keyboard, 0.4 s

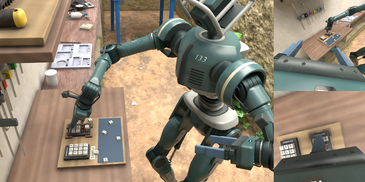R -261 841 873, -45 89 -4, -9 0 100, 0. L 203 542 499, -84 30 46, 55 44 71, 110. Base. Camera 900, 2 60 80, 100 -3 0

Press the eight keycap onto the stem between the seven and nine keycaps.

R> f4
